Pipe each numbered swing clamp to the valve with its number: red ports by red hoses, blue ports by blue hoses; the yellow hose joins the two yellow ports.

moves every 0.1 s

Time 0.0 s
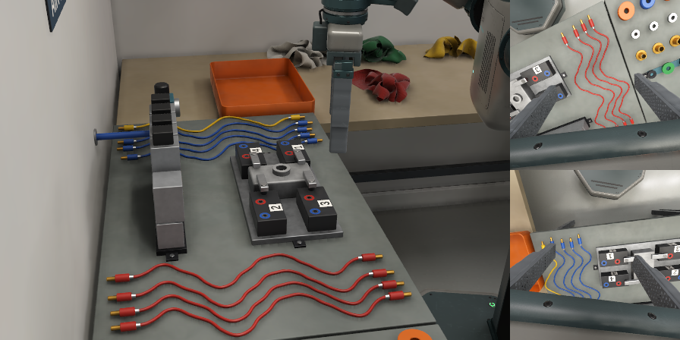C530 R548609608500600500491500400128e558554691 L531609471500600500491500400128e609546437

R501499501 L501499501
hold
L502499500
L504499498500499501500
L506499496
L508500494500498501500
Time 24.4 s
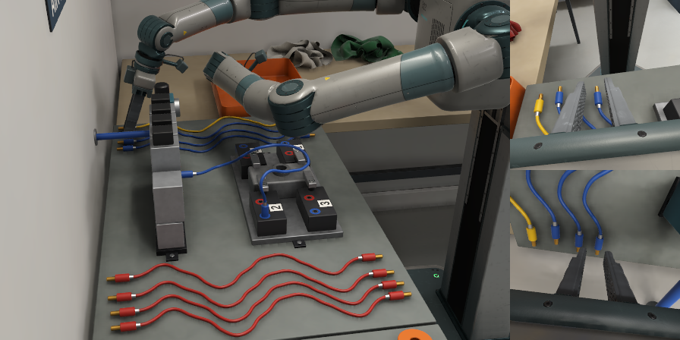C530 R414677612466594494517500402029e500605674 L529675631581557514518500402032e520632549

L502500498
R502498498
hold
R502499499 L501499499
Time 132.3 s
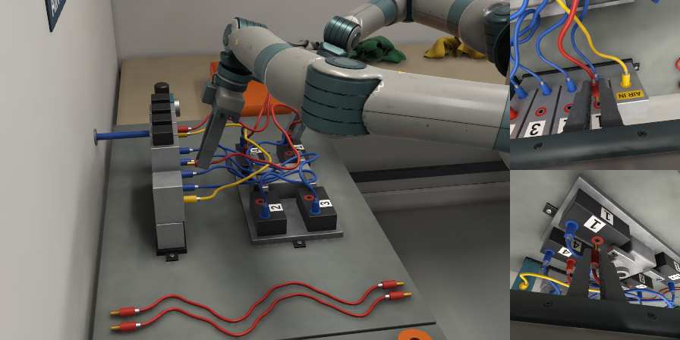C530 R518667584456582464564500423013e600607675 L471654526466594494517500401013e530587453

hold
hold
L501499497
hold
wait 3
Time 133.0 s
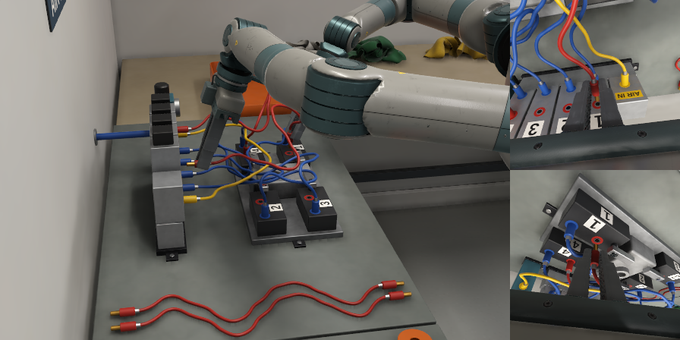C530 R518667584457583464564500423013e600607675 L471654526466594494517500401013e530587452

R501503498500500501500 L498498499500501498500
R501507497499499502500 L495498498501501496500
R501510497 L492498498501501496500
R500509498 L492499498
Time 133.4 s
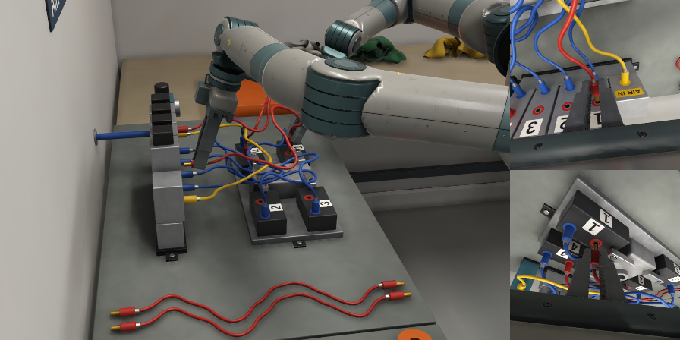C530 R518669584456581463565501424013e601608675 L469654526470595495516500401013e530587453

R500508499 L492499498
R500507499 L493499498
R501505499 L495499498
hold
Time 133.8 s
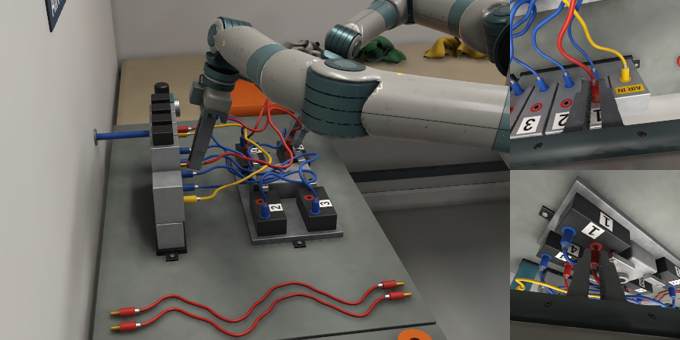C530 R518671584455581462565501424013e601608675 L467654525471595495516500401013e530588455

hold
hold
R501506499 L495499498
R501510499501500499500 L491499498500500502500
R500514500502500498500 L486499497499500503500
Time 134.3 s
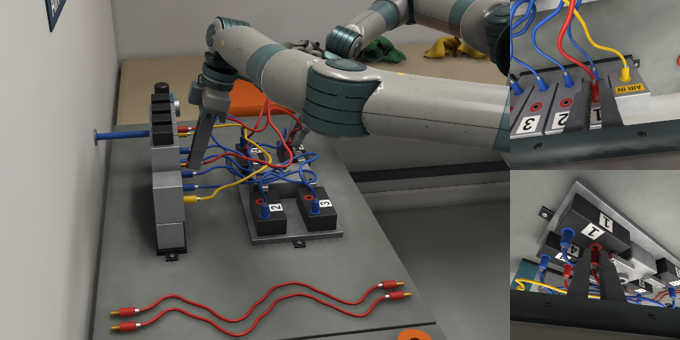C530 R518671584454581463565502424013e601609675 L466654525471596495516500401013e530588455

R500517500502500497500 L482499496499500505500
R500517499502500496500 L480500496499500507500
R501518500 L479499496500500508500
R501519500503501495500 L477499496500500508500
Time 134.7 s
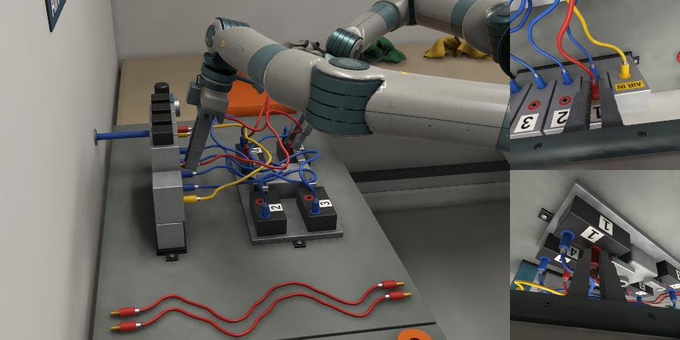C530 R518673584454581463565502424013e600610674 L465654525469595494516499401013e530589457

R501521500 L476499495500500508500
hold
R501519500 L482499496500500506500
R501511500501500496500 L488499497500500504500
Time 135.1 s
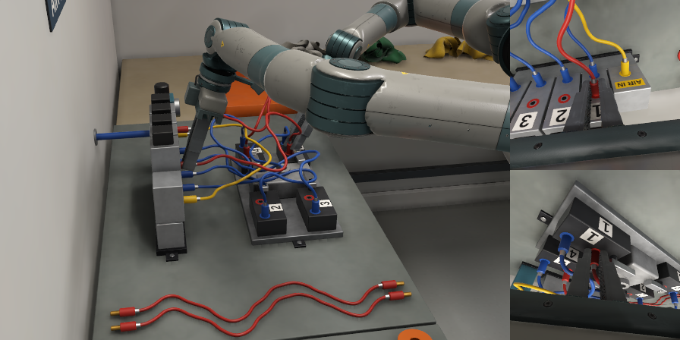C530 R518674584454581464564502424013e599610674 L464654525468595494516499401013e530589458

R501507500501500497500 L494499498501500502500
R501502500500500498500 L499498499501500500500
R501499500500500499500 L502498500501500499500e500497498
R500498499 L503498500501500499500e500496499
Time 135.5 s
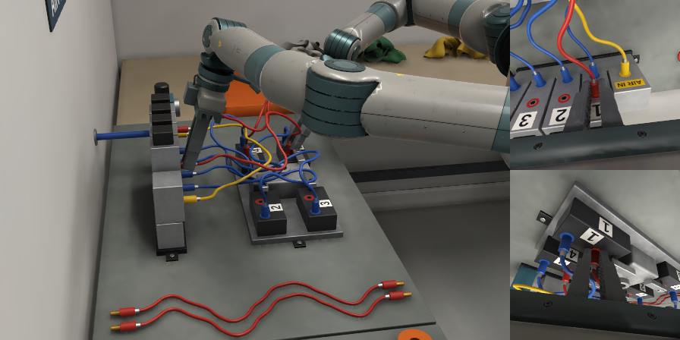C530 R518674584456582463565501424013e600610674 L464654525469595494516499401013e529589457

hold
R500498499
hold
hold
R500498500500500501510 L502499500501500500510
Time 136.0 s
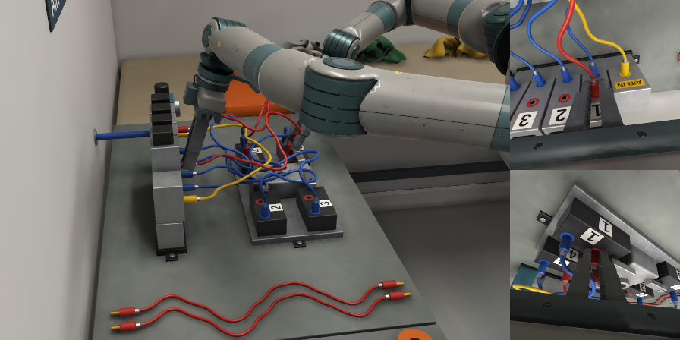C530 R518674584456582463565500424013e600609674 L464654525470595494516499401013e529588456

R500498500500500501506
hold
L502499498
R503498500 L503495498
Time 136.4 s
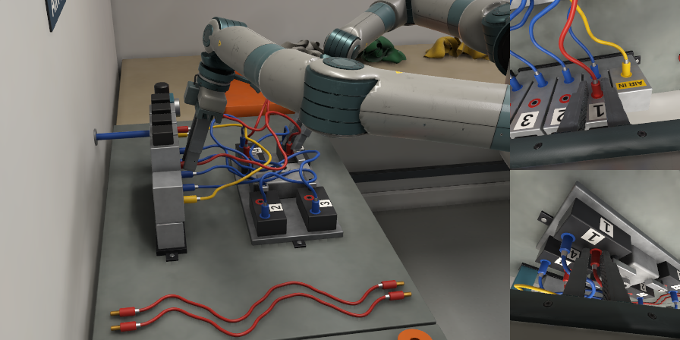C530 R518674584456582463565501424019e601609675 L464654525470595495516500401023e529588456

R507496503 L504489499
R511487507 L507476500
R515474510 L509462500
R514458509 L508452494
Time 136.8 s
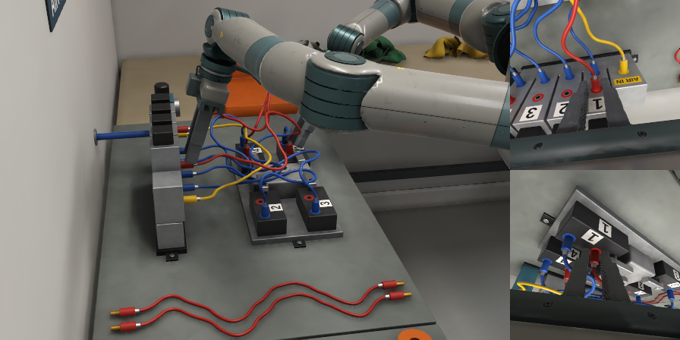C530 R520670586455581463565501424019e605607676 L465647525470595495516500401023e530585455

R510445506 L502451481e505473489
R505436501 L494463464500500500504
R502432499 L486481448
R504434492501500497500 L481498438500500501500
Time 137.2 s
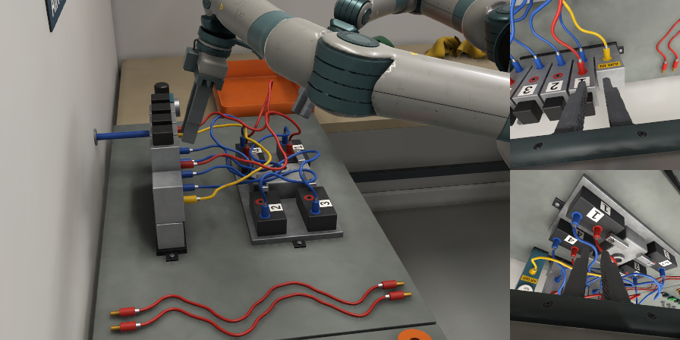C530 R523650588455581463565501424019e607602677 L464634516469595495516500401027e531577448

R510439482502501494500 L479508434
R519454468503502489503 L480515435500500501503e504512455
R529474455504504483500e434485475 L481522436e504514459
R536492446505505479500e423484466 L482528438499499501500
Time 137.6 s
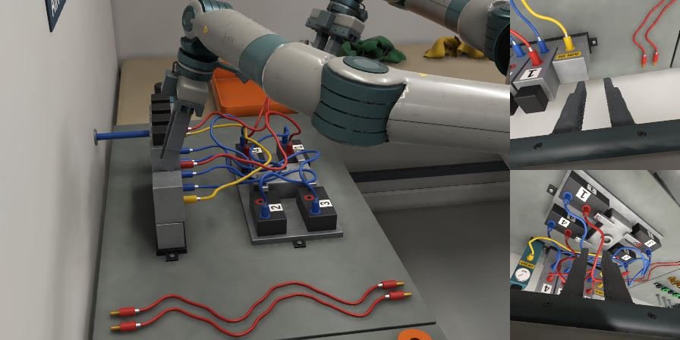C530 R526634582461585466563498423022e593598672 L458637497469595495516500401030e533581432

R539503441506505478500e419485458 L482533440
R539507440506505477504e420485450 L483537443
R539508440506505477500e424486445 L484540445500500501500
R537509440506506477500e428488439 L485542447
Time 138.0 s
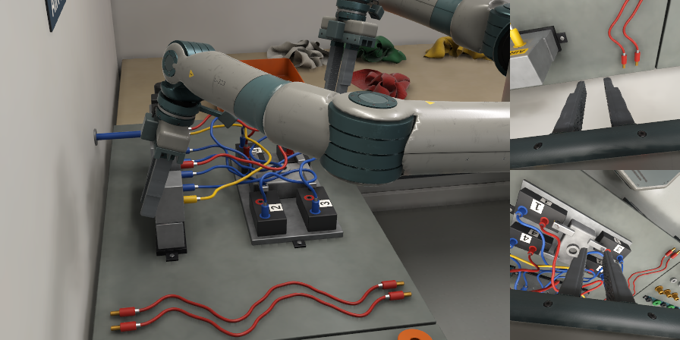C530 R540635560486596474555486418026e567592657 L451651475468595494517500401030e535588420

R535511440507506478500e432491433 L485544448500500502500
R531513440508506478503e437496430 L486545452
R528515440508505478500e444500428 L488547458
R524517440508505478500 L492544470
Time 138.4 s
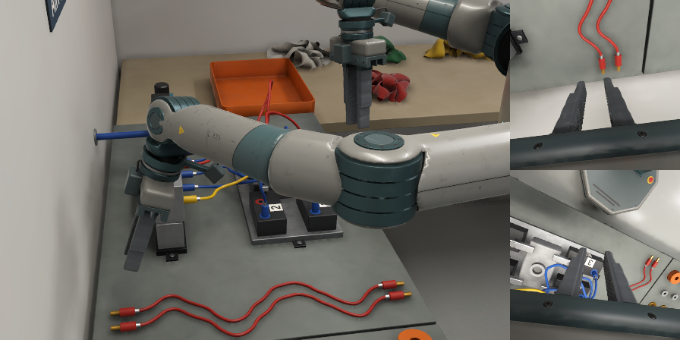C530 R551640540510598484545481413029e545589634 L446666458467594494517500401030e537597411

R520519440509505479500 L496535483
R517521441510506479500 L499522494
R513523441510505480500e468521424
R510526441510505480500e475524425
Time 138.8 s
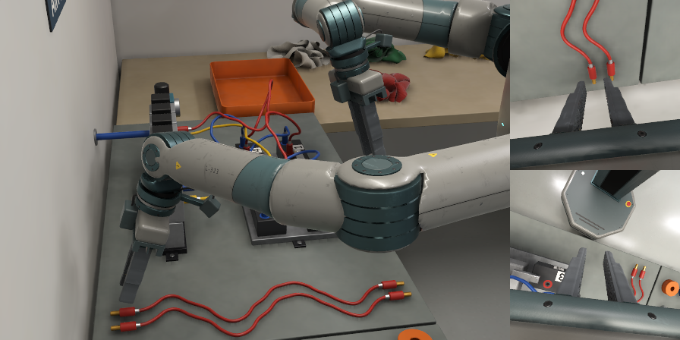C530 R557647520533594494534482408029e531594607 L445676454467594494517500401030e538603410

R507527441511505480500
R505529441512505481500
R502527441512505481500
R502529442512505481500
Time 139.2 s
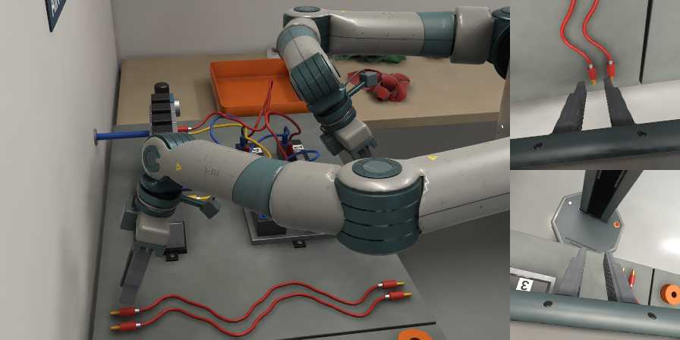C530 R559656499555584505526489404029e526603581 L445676454466594494517500401030e538603410

R501529443512505481500e503533423
R501531446511505483500
R501534453509504485500
R501535466506503489500
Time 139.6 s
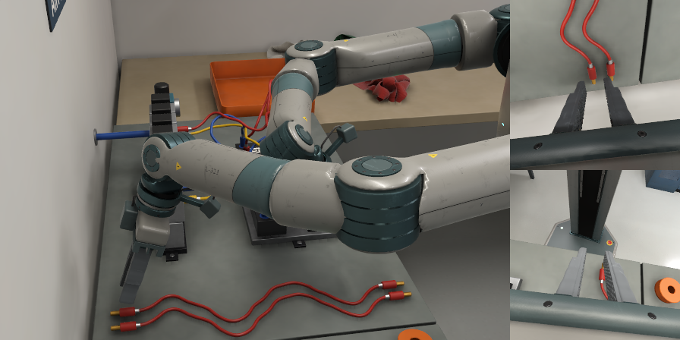C530 R559665482570570512520497402029e528615555 L445676454466594494517500401030e538603410

R501531482503502494500
R500522494
hold
hold
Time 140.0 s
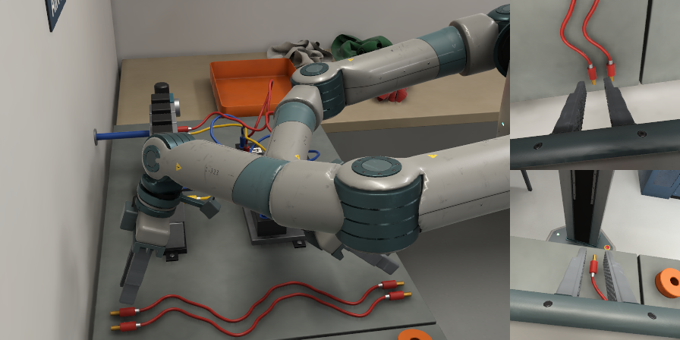C530 R559675475576564513517500402029e531622548 L445676454466594494517500401030e538603410

R501500501
hold
hold
hold
hold
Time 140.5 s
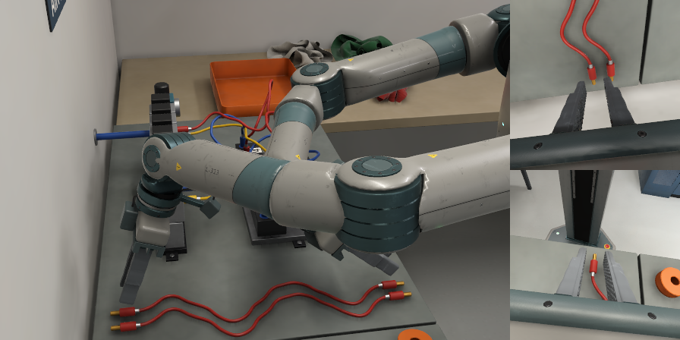C530 R559676475576564513517500402029e531622548 L445676454467594494517500401030e538603410

L501499502
L502499503
hold
hold
hold
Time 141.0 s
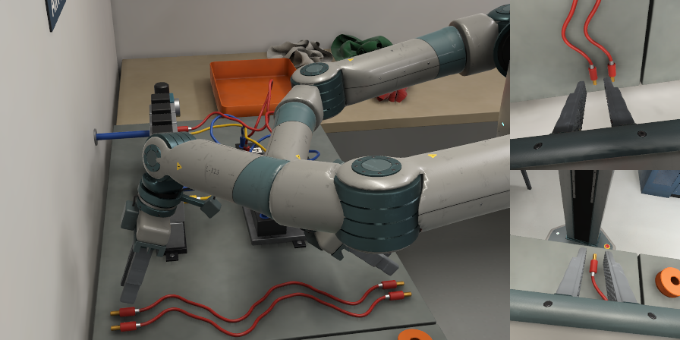C530 R559676475576564513517500402029e531622548 L445677454467594494517500401030e538603410

R502506501500500500495 L500505501500500500494
R503513501 L500513502
R503523501 L499524502
R503528502500500501500 L499529503
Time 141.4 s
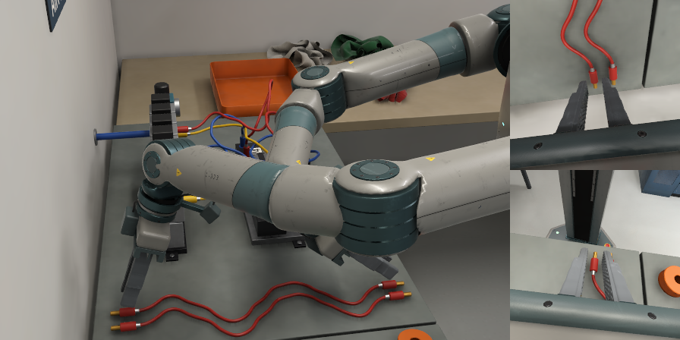C530 R559679475576564513517500401024e531624548 L444680454467594494517500401024e537605411

R503526502 L499525502
R502518501 L501518502
R502509501 L501508501e499504505
hold
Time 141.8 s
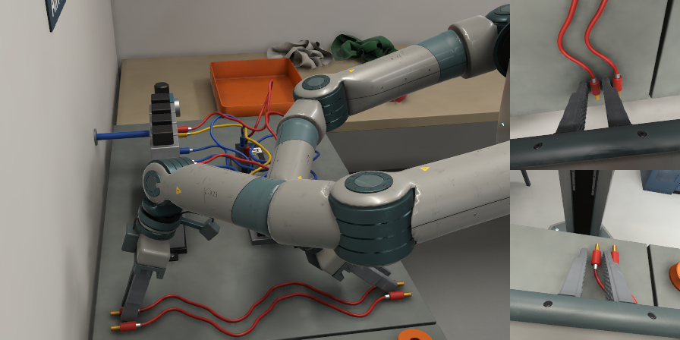C530 R560687475575564513517500401024e532628547 L444688455467594494517500401024e537610413

R501500501
hold
hold
R501499501500500500476 L501500501500499500476
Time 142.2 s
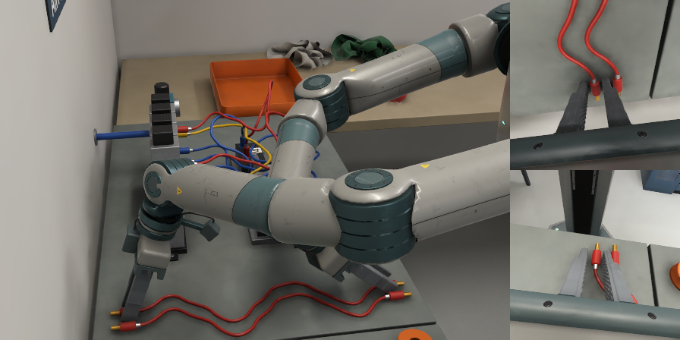C530 R560687475575565513517500402024e533628547 L444688455467594494517500401021e537609413

hold
hold
hold
hold
hold
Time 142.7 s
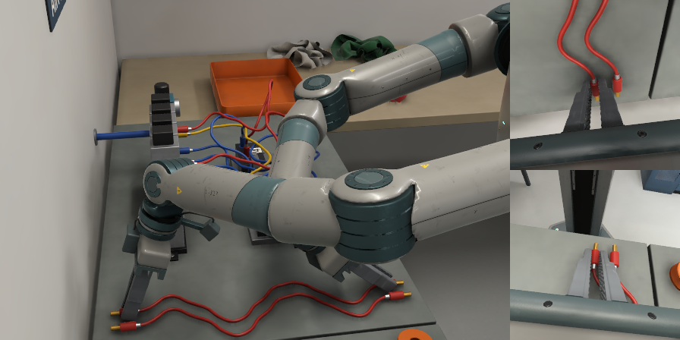C530 R560687475575565513517500402013e533628547 L444688455467594494518500402013e537609413

R500492501
R500484501 L502499501
R499470503499500503500 L505494500
R497460507499500506500 L509486499
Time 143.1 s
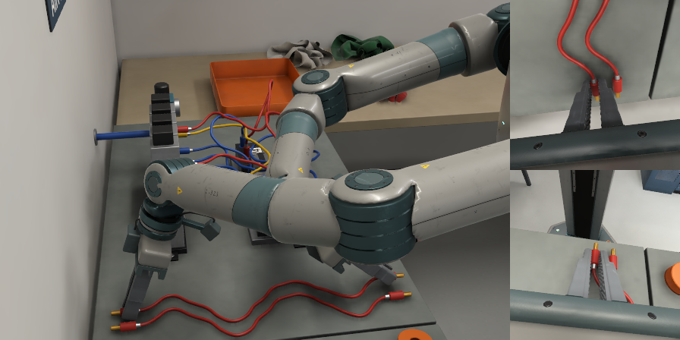C530 R560683476575565513517500402013e532625548 L444688455467594494518500402013e537609413

R492454512498500512500 L516472499
R488455517497500518500e486449527 L521460502
R485459521496500521500 L522450513e502473491
R484462522496500523500 L521447526
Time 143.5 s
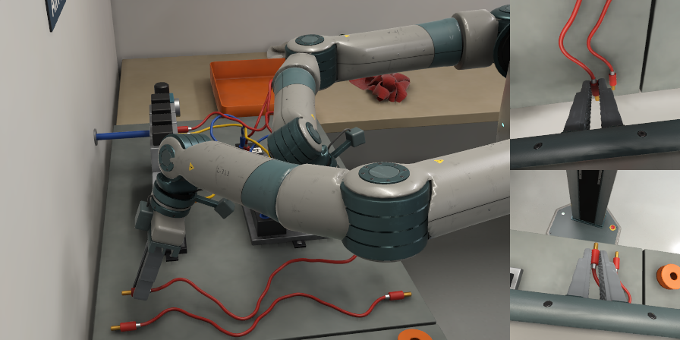C530 R555667481559580510517500401013e527610557 L451675456466594494518500402013e539603407

R483463523496500523500 L517445537
R482464522496500523500 L516446544
R482464522496500523500 L514446546
R482464522496500523500 L515447546e491470529
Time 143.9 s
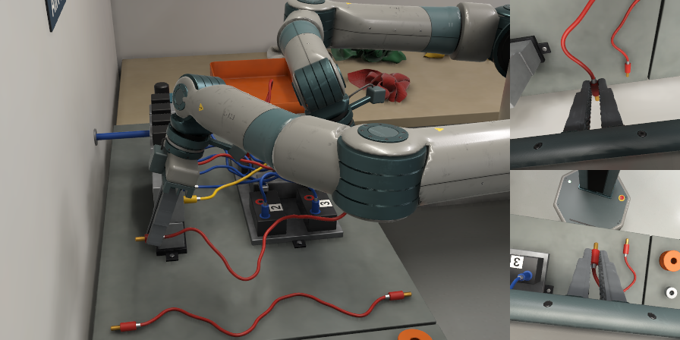C530 R549655488535593506517500401013e526593568 L455657470466594494518500402013e537593412

R482465522497500523500 L515448546
R482467523497500523500 L515449548
R481469524497499524500 L516452551
R480471525496499524500 L516456554
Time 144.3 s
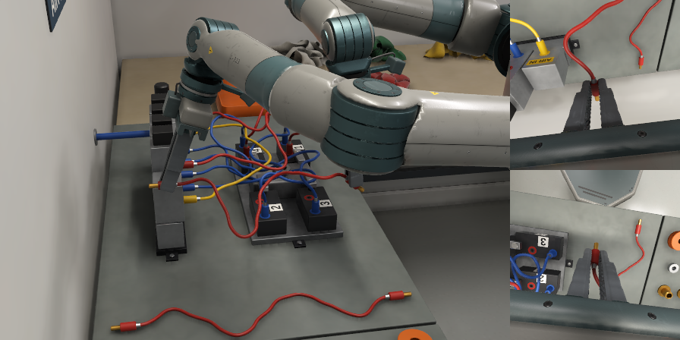C530 R542644496508600502518500402013e528578578 L460640487466594494518500402013e535582422

R479474526496500524500 L517461557e494477544
R478478527496500523500 L518466559e495478547
R478482529496500523500 L519474562
R477487531497500523500 L520481564
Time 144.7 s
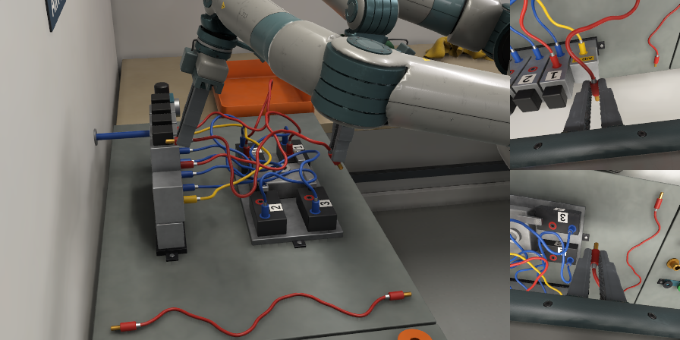C530 R534637505481598496518500402013e532568589 L466629507467594494518500402013e533575437

R476493533497500524500 L520490566
R474499534497500524500 L520497567
R473506535496500524500 L519506566e500503558
R472513536496500523500 L516515562e501507557
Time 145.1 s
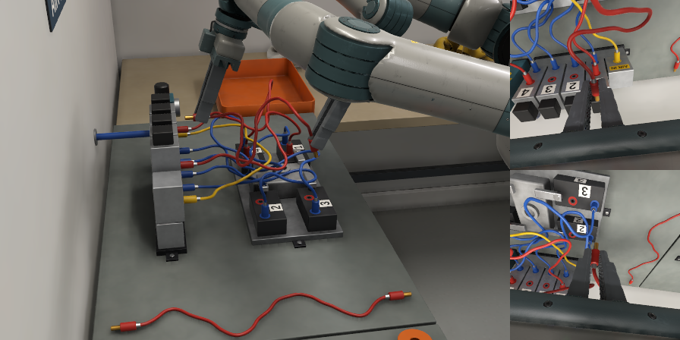C530 R525637517454589492518500402013e535566601 L472629529467594494518500402013e532573455

R472525533497500522500 L508531549e500517546
R473538528497500519500 L499546533e498528532
R477551517498500513500 L491555515
R481559506499500507500 L488553502
